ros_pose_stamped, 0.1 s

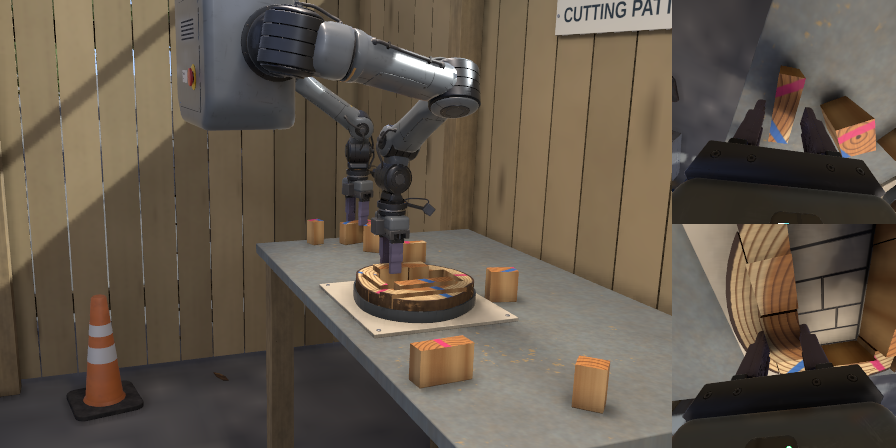R 373 39 70, 0 0 -100, -4 -100 0, 43. L 497 534 71, 0 0 -100, 25 -97 0, 51. Base. Camera -337 -1415 520, 36 91 -21, 93 -36 1
right_pose: {position: {x: 0.3728, y: 0.0390, z: 0.0696}, orientation: {x: 1.000, y: -0.018, z: 0.001, w: 0.002}}
right_gripper: {position: 0.0426}
left_pose: {position: {x: 0.4966, y: 0.5339, z: 0.0706}, orientation: {x: -0.992, y: -0.125, z: 0.001, w: 0.001}}
left_gripper: {position: 0.0506}
base: {forward: 0.0000, left: 0.0000, turn_left: 0.000}

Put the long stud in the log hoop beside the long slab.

right_pose: {position: {x: 0.3727, y: 0.0390, z: 0.0686}, orientation: {x: 1.000, y: -0.018, z: 0.001, w: 0.002}}
right_gripper: {position: 0.0826}
left_pose: {position: {x: 0.4966, y: 0.5339, z: 0.0707}, orientation: {x: -0.992, y: -0.125, z: 0.001, w: 0.001}}
left_gripper: {position: 0.0226}
